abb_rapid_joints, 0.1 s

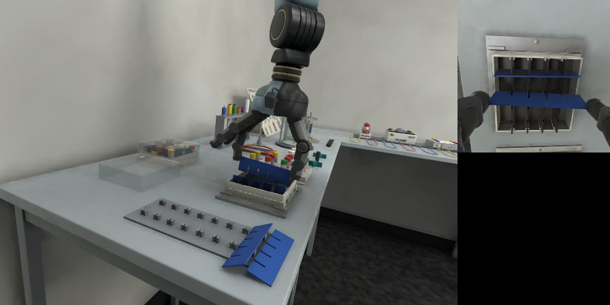R joints 8 63 16 128 46 -20 -45, 507 63 91, 8 0 -100, 100 0 8, 120, tips 0 -67 180, 30 126 155, 0 76 179, -30 126 155. Torso joints 786. Camera 352 608 235, 41 -88 -23, -89 -44 9
MoveAbsJ [8.1,63.3,16.3,127.7,45.5,-20.3,-45.3], vmax, fine, tool0;
g_MoveTo 119.6;
Set_thumb [0.0,-66.7,180.0];
Set_index [30.3,126.3,155.3];
Set_middle [0.0,76.2,179.0];
Set_ring [-30.3,126.3,155.4];
Set_torso [786.2];

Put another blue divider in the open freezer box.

MoveAbsJ [8.2,64.1,16.4,127.2,45.1,-20.7,-45.1], vmax, fine, tool0;
g_MoveTo 105.0;
Set_thumb [0.0,-54.8,181.4];
Set_index [30.3,126.3,155.2];
Set_middle [0.0,60.6,180.7];
Set_ring [-30.3,126.4,155.3];
